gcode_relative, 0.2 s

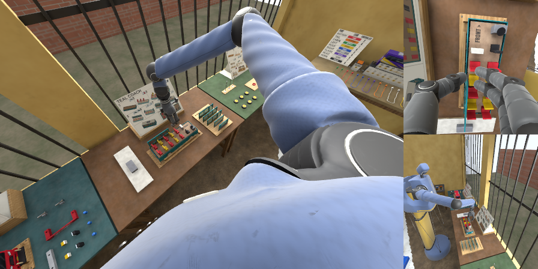R 738 -127 181, -7 -2 -100, -96 -28 7, 14, tips 0 -19 176, 15 18 178, -15 18 178. Base. Head -27 57. Camera 121 -39 919, 49 -25 -84, -46 -89 0

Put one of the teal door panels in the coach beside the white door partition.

G91 G1 X14.0 Y-52.2 Z-7.1 A0.0 B-0.4 C0.0 S14.4
